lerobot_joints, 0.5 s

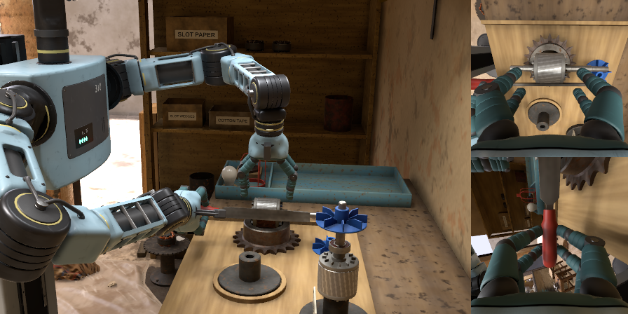R joints 61 54 -95 127 -73 14 -53, 336 42 900, 4 93 -36, 1 -36 -93, 15, tips 18 -15 129, 19 16 130, -19 17 130, -19 -17 130. L joints 99 22 -98 87 -84 93 68, 487 78 948, -2 14 -99, 100 6 -1, 81, tips 19 48 131, 19 -49 131, -19 -49 131, -19 48 131. Torso joints 659. Camera 605 -1007 1346, -16 94 -29, 98 17 0
{"right_j1.pos": 61.0, "right_j2.pos": 54.4, "right_j3.pos": -94.6, "right_j4.pos": 126.5, "right_j5.pos": -73.3, "right_j6.pos": 14.4, "right_j7.pos": -52.7, "right_grip.pos": 13, "right_thumb_x.pos": 18.2, "right_thumb_y.pos": -15.1, "right_thumb_z.pos": 129.4, "right_index_x.pos": 18.6, "right_index_y.pos": 16.0, "right_index_z.pos": 130.1, "right_middle_x.pos": -18.6, "right_middle_y.pos": 17.3, "right_middle_z.pos": 130.0, "right_ring_x.pos": -18.6, "right_ring_y.pos": -16.6, "right_ring_z.pos": 130.0, "left_j1.pos": 99.5, "left_j2.pos": 21.7, "left_j3.pos": -98.4, "left_j4.pos": 87.4, "left_j5.pos": -83.6, "left_j6.pos": 93.2, "left_j7.pos": 68.0, "left_grip.pos": 72, "left_thumb_x.pos": 18.8, "left_thumb_y.pos": 48.1, "left_thumb_z.pos": 131.1, "left_index_x.pos": 18.6, "left_index_y.pos": -48.7, "left_index_z.pos": 131.0, "left_middle_x.pos": -18.6, "left_middle_y.pos": -48.5, "left_middle_z.pos": 131.3, "left_ring_x.pos": -18.6, "left_ring_y.pos": 48.5, "left_ring_z.pos": 131.3, "t1.pos": 659.0}

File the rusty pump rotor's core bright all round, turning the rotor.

{"right_j1.pos": 40.3, "right_j2.pos": 51.0, "right_j3.pos": -75.9, "right_j4.pos": 117.3, "right_j5.pos": -48.3, "right_j6.pos": 25.0, "right_j7.pos": -85.7, "right_grip.pos": 0, "right_thumb_x.pos": 18.2, "right_thumb_y.pos": 14.9, "right_thumb_z.pos": 114.4, "right_index_x.pos": 17.6, "right_index_y.pos": -30.4, "right_index_z.pos": 92.9, "right_middle_x.pos": -18.6, "right_middle_y.pos": -30.7, "right_middle_z.pos": 86.8, "right_ring_x.pos": -18.6, "right_ring_y.pos": 30.9, "right_ring_z.pos": 81.3, "left_j1.pos": 101.0, "left_j2.pos": 11.4, "left_j3.pos": -102.9, "left_j4.pos": 79.1, "left_j5.pos": -83.7, "left_j6.pos": 99.0, "left_j7.pos": 68.4, "left_grip.pos": 72, "left_thumb_x.pos": 18.4, "left_thumb_y.pos": 48.6, "left_thumb_z.pos": 131.5, "left_index_x.pos": 18.6, "left_index_y.pos": -48.3, "left_index_z.pos": 131.1, "left_middle_x.pos": -18.6, "left_middle_y.pos": -48.2, "left_middle_z.pos": 131.3, "left_ring_x.pos": -18.6, "left_ring_y.pos": 48.5, "left_ring_z.pos": 131.2, "t1.pos": 659.5}
